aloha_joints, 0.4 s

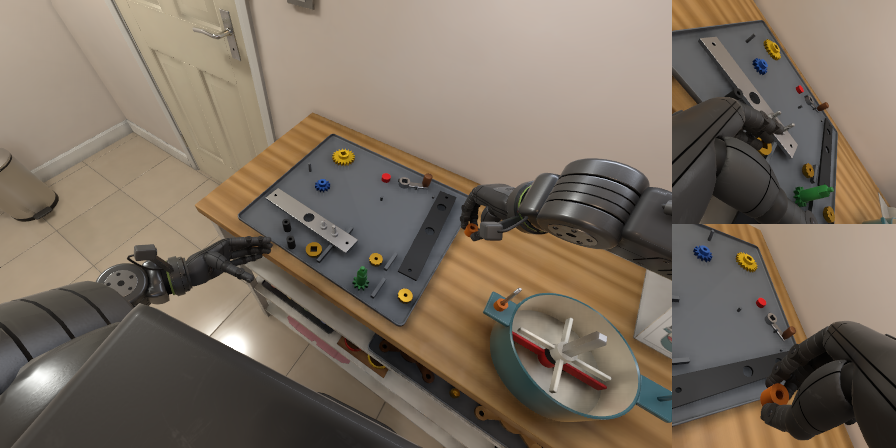R joints 82 44 -86 124 55 -69 55, 468 -58 188, 0 0 -100, 87 50 0, 10, tips 13 26 104, 21 49 105, 5 48 105, -8 34 48, -18 34 43. L joints -44 13 37 129 103 -59 30, 299 265 126, 29 -96 -3, -89 -29 36, 81, tips 13 10 103, 18 -89 104, 3 -90 105, -11 -90 102, -24 -88 86. Torso joints 777. Base. Camera 119 32 588, 54 24 -81, 41 -91 0
[-0.762, 0.221, 0.640, 2.246, 1.802, -1.025, 0.531, 1.00, 0.013, 0.010, 0.103, 0.018, -0.089, 0.104, 0.003, -0.090, 0.105, -0.011, -0.090, 0.102, -0.024, -0.088, 0.086, 1.436, 0.763, -1.497, 2.167, 0.962, -1.207, 0.966, 0.12, 0.013, 0.026, 0.104, 0.021, 0.049, 0.105, 0.005, 0.048, 0.105, -0.008, 0.034, 0.048, -0.018, 0.034, 0.043, 0.777, 0.000, 0.000, 0.000]

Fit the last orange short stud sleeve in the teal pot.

[-0.760, 0.223, 0.642, 2.240, 1.806, -1.028, 0.529, 1.00, 0.013, 0.010, 0.103, 0.018, -0.089, 0.104, 0.003, -0.090, 0.105, -0.011, -0.090, 0.102, -0.024, -0.088, 0.086, 1.437, 0.757, -1.498, 2.164, 0.961, -1.210, 0.968, 0.00, 0.014, 0.036, 0.101, 0.019, 0.043, 0.104, 0.005, 0.044, 0.103, -0.008, 0.034, 0.048, -0.017, 0.033, 0.044, 0.777, -0.036, -0.109, -0.094]
